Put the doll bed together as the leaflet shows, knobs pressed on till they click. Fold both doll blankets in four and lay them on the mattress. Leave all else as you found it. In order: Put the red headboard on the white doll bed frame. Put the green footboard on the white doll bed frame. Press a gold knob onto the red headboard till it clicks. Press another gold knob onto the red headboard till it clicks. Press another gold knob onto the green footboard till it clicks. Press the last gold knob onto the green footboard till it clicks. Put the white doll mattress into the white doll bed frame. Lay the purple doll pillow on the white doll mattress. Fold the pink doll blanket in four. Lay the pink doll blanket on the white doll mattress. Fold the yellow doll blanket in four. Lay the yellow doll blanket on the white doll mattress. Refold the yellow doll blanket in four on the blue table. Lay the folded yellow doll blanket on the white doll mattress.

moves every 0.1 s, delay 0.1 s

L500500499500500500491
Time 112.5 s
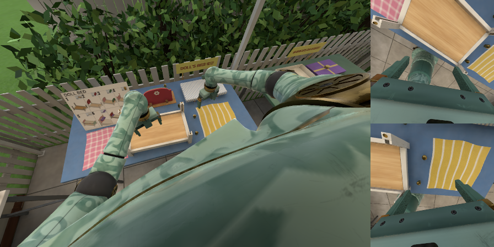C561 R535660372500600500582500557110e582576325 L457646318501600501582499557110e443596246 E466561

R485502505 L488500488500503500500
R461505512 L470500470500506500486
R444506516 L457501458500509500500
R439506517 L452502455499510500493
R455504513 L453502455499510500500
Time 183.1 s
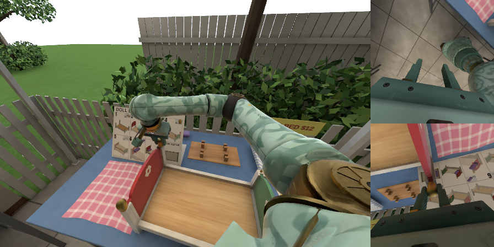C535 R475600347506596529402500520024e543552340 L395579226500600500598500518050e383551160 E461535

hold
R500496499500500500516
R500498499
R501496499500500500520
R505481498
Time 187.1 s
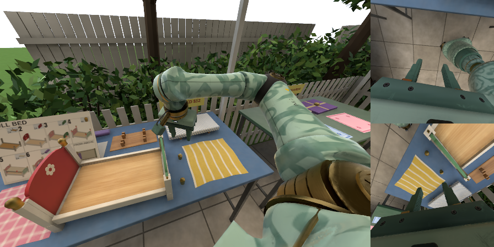C535 R499581335507596525405499531049e565536338 L395579226500600500598500518050e382551160 E461535

R502544497495522504500
R501549497494524505500
R500551496495525505500
R500553496495524505504
R500554496495524506500
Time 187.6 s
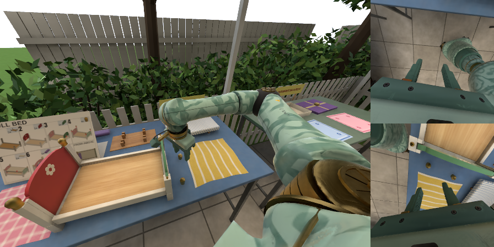C535 R499603333508599513427497569049e566546339 L395579226500600500598500518050e382551160 E461535

R501554497495524506500
R501554497495524506500
R500550497495522505500
R500530498497514504500
R500510500
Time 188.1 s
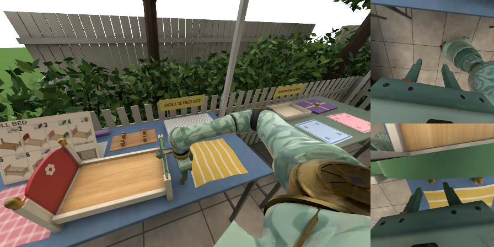C535 R499632331502600500464500593053e568561337 L395579226500600500598500518050e382551160 E461535

hold
hold
hold
R500518499500500500494
R500534498500500500491
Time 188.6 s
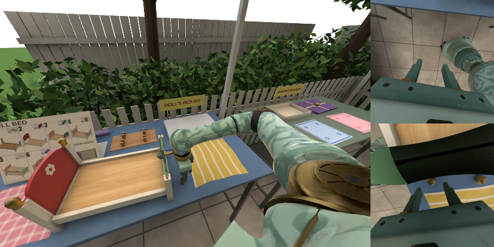C535 R499635331500600500468500595053e569563336 L395579226500600500598500518050e383551160 E461535

R501535499
R501527500
R501515499
hold
R500500499
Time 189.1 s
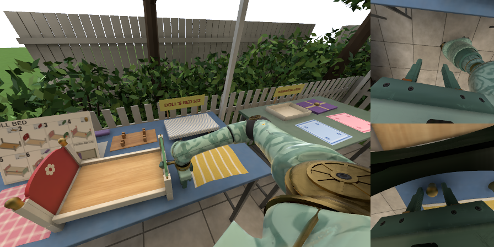C535 R499650331500600500468500595044e567570335 L395579226500600500598500518050e383551160 E461535

R500500500500500500460
R500500500500500500460
R500499500500500500490
R500499500500500500490
R500500500500500500490
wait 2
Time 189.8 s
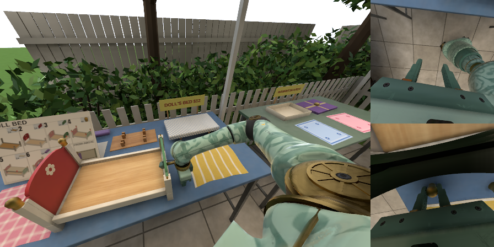C535 R499650331500600500468500595024e567570335 L395579226500600500598500518050e383551160 E461535

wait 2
R500480500500498500500
R500460500500494500500
R500449500500485500500
R500445499500475499500
R500443500500471499500
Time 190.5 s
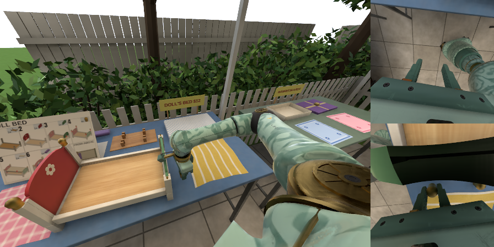C535 R499633331499600500453500588024e569564336 L395579226500600500598500518050e382551160 E461535

R499444499500471500500
R499449498499471500500
R497456496499470499500
R493464491500470499500
R490471486500471500500
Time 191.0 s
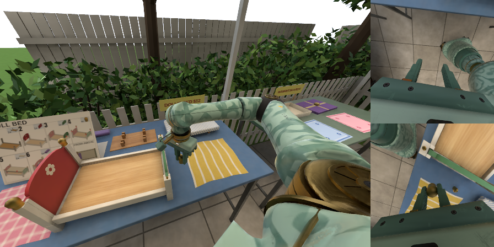C535 R498606329500600500414500551024e570552338 L395579226500600500598500518050e382551160 E461535

R487483481500471500500
R484493478500471500500
R483499477500471500500
R484500477499471500500
R484500477499472500500
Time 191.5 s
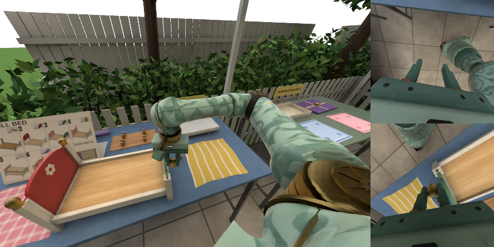C535 R491600320500600500400500503024e560550340 L395579226500600500598500518050e383551160 E461535

R486501479500475501500
R492505488500485501500
R498508496
R500506500
hold
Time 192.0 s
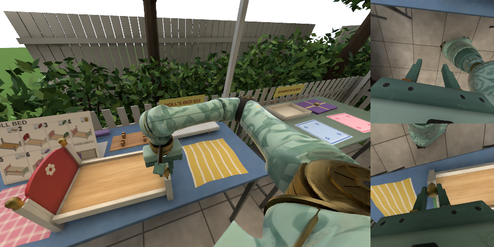C535 R486603312500600500405500468024e552553340 L395579226500600500598500518050e383551160 E461535

R500500500
hold
hold
R500505502
R500510503
R500509502
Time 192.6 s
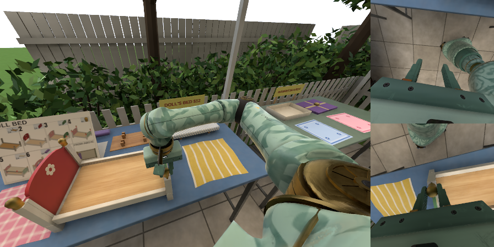C535 R486605312500600500405500469024e552554340 L395579226500600500598500518050e383551160 E461535

R500506501
R500506500
R501506499
R501506499
R500506500
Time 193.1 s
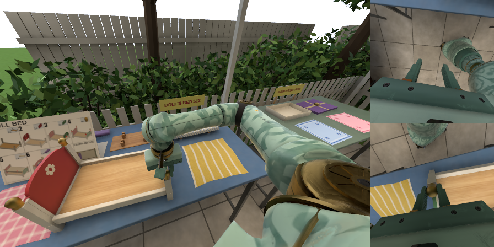C535 R486609313500600500405500469024e552557340 L395579226500600500598500518050e382551160 E461535

hold
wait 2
R500503500
R500506500
R500508500
R500510500
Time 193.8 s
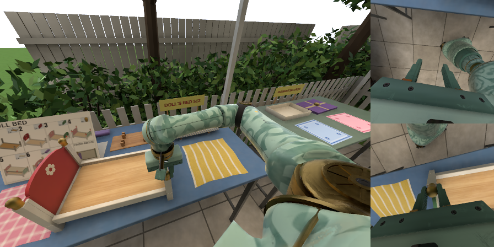C535 R485610313499600500405500469024e552558340 L395579226500600500598500518050e382551160 E461535

hold
hold
hold
R499502500
R500497500
R499496500
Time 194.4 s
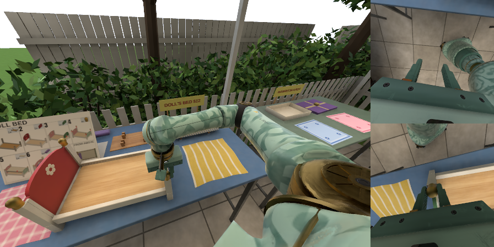C535 R486610313500600500405500468024e553559340 L395579226500600500598500518050e382551160 E461535

hold
hold
hold
R500498500500500500516
R500496501500500500522
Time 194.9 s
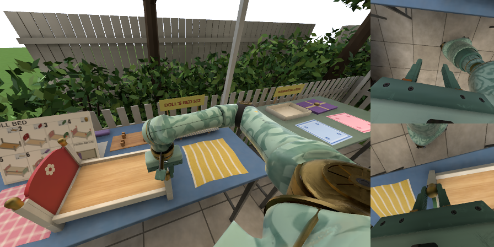C535 R486610313500600500405500469024e552558339 L395579226500600500598500518050e382551160 E461535

R500478505500503500500
R502462512500508500500
R505464525500517500500
R507475537500525500500
R508484544500529499500
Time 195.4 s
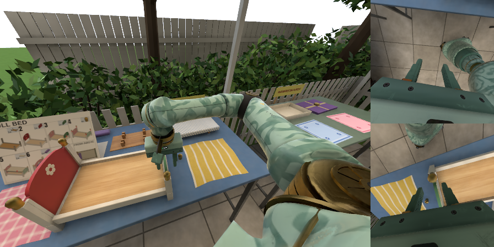C535 R486598319499600500402500482046e555549340 L395579226500600500598500518050e383551160 E461535

R508489546500530499503
R508494547500529500500
R509500546500529500500
R508512543501528500500
R506523538501527500500
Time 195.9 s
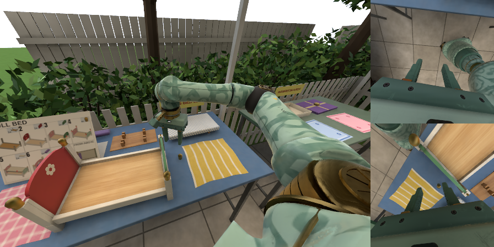C535 R490593341500600499405500531049e562545340 L395579226500600500598500518050e383551160 E461535

R505529528501528500500
R504532520501529500503
R504537517501529500500
R503542517501529500500
R503544517501529500500
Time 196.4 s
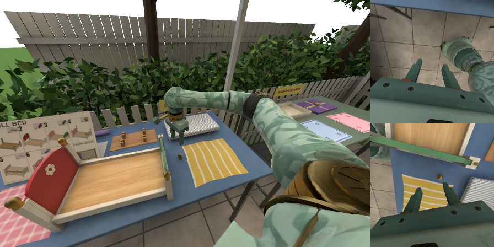C535 R493606358500600499434501576052e562551339 L395579226500600500598500518050e383551160 E461535

R503546516501529500500
R503546516501529500500
R503542515501527500503
R501526509501517500500
R500510502
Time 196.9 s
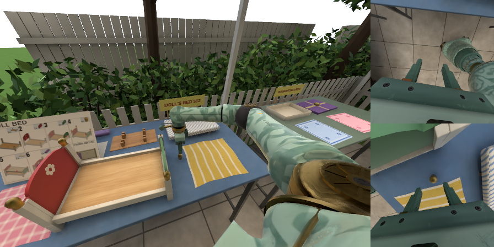C535 R495632368500600499489501599055e558561339 L395579226500600500598500518050e383551160 E461535

hold
R500500499
hold
hold
hold
hold
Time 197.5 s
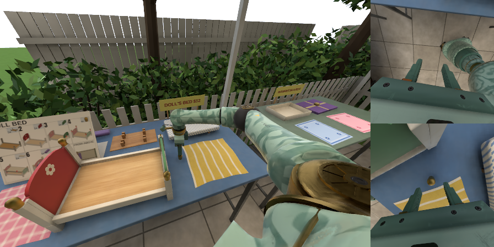C535 R495635369500600500494500600055e557562339 L395579226500600500598500518050e383551160 E461535

hold
R501500499
hold
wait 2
R502517497500500500491
R503534496500500500489
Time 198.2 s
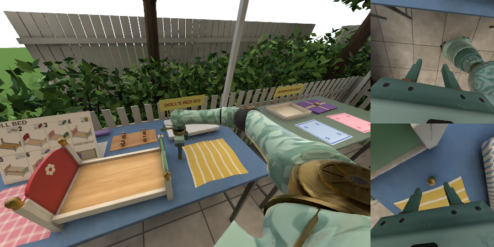C535 R495635369500600500494500600055e558562339 L395579226500600500598500518050e383551160 E461535

R502535497
R501526499
R500514499
hold
hold
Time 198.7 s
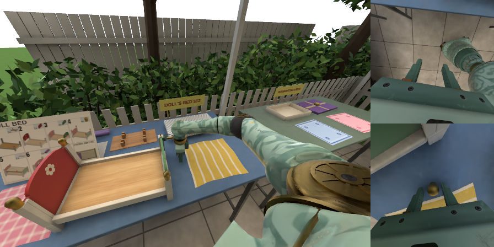C535 R495650368500600500494500600044e555569337 L395579226500600500598500518050e383551160 E461535

R501499500500500500460
R501500500500500500460
R500500500500500500473
hold
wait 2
R499482500500502500500
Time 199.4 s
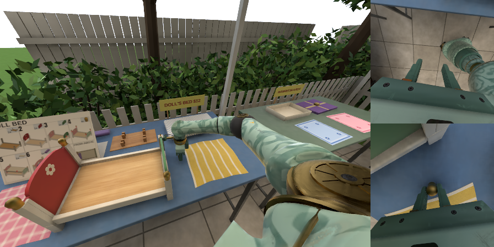C535 R495649368500600500494500600024e555569337 L395579226500600500598500518050e382551160 E461535

R498463500500506501500
R496454501500515500500
R493453502500524500500
R491453502500529500500e496473505
R491454502499529500500
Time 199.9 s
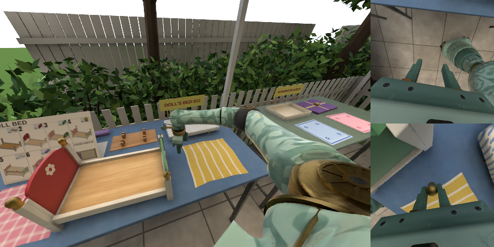C535 R494632369500600500515500599024e558561339 L395579226500600500598500518050e382551160 E461535

R491455502499529500500
R491459501500529500500
R491463502500528499500
R490468502500527499500
R479474505500526500500
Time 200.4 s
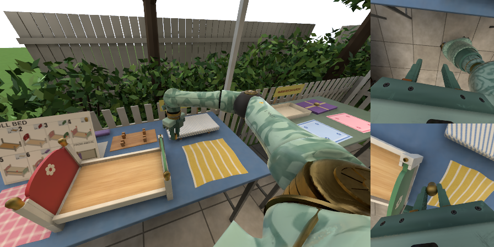C535 R489609370500600500565500576024e554548340 L395579226500600500598500518050e382551160 E461535

R467480508500525500500
R459489509500526500500
R459498509501525500500
R474505505501516501500
R491508502501506501500
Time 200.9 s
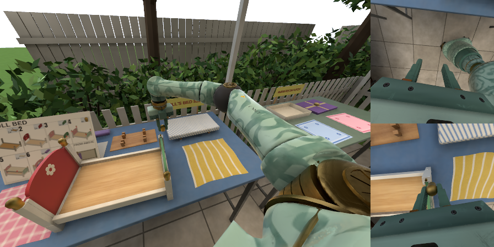C535 R472601374501600499593500537024e534543339 L395579226500600500598500518050e383551160 E461535

R500506501
R500503500
hold
hold
R501500500
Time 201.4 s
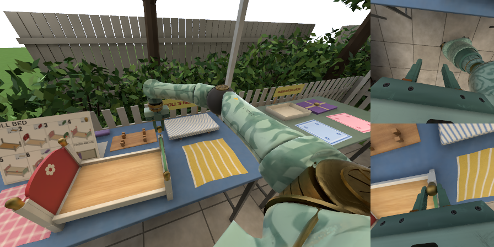C535 R469604374500600500595500532024e531544338 L395579226500600500598500518050e383551160 E461535

hold
hold
hold
R501504497
R501508496
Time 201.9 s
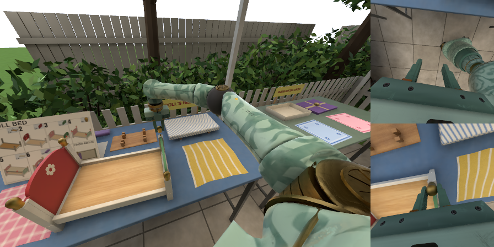C535 R469604374500600500595500532024e531544338 L395579226500600500598500518050e383551160 E461535

R501508497
R500506498
R500505499
R500505500
R500506500
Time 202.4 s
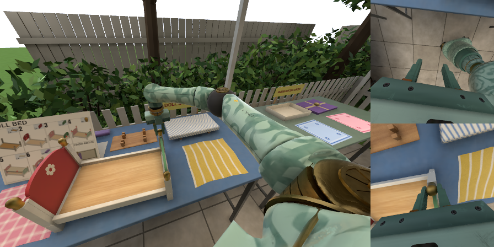C535 R469608373500600500595500532024e532546338 L395579226500600500598500518050e383551160 E461535

R501506499
hold
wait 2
R500506500
R500510500
hold
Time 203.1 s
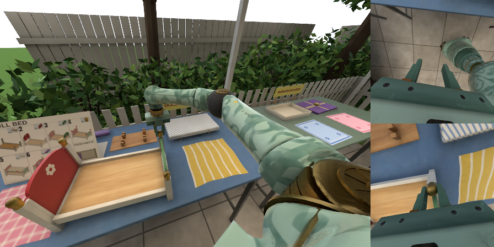C535 R469610373500600500595500532024e532548338 L395579226500600500598500518050e382551160 E461535

hold
R500503499
R500497499
R500496499
hold
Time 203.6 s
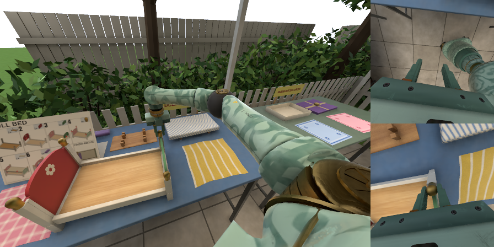C535 R469610373500600500595500532024e532547338 L395579226500600500598500518050e383551160 E461535

hold
R500497499500500500516
R500494499500500500522
R501474500501499499500
R504455502503497498506
